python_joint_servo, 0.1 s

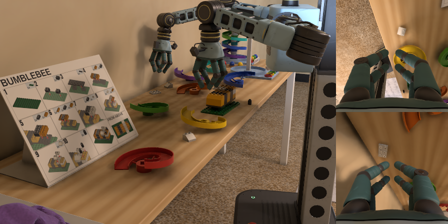R joints 101 31 -108 74 -73 70 71, 588 -141 118, 10 18 -98, -85 53 1, 9, tips 18 -13 131, 19 12 131, -19 13 131, -19 -13 131. L joints 100 103 -84 130 -80 103 -1, 310 389 190, -1 -2 -100, 87 -50 0, 13, tips 19 14 131, 19 -15 131, -19 -14 131, -19 14 131. Torso joints 569. Base. Camera 188 1657 492, 19 -94 -30, -98 -20 0
right.servo_j([1.758, 0.543, -1.877, 1.283, -1.280, 1.224, 1.236])
right.gripper.move(0.009)
right.move_thumb(0.018, -0.013, 0.131)
right.move_index(0.019, 0.012, 0.131)
right.move_middle(-0.019, 0.013, 0.131)
right.move_ring(-0.019, -0.013, 0.131)
left.servo_j([1.746, 1.790, -1.459, 2.277, -1.395, 1.805, -0.017])
left.gripper.move(0.013)
left.move_thumb(0.019, 0.014, 0.131)
left.move_index(0.019, -0.015, 0.131)
left.move_middle(-0.019, -0.014, 0.131)
left.move_ring(-0.019, 0.014, 0.131)
torso.move(0.569)
base.move(0.000, 0.000, 0.000)

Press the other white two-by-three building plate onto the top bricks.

right.servo_j([1.698, 0.468, -1.897, 1.125, -1.300, 1.172, 1.349])
right.move_thumb(0.018, -0.013, 0.132)
right.move_ring(-0.019, -0.013, 0.132)
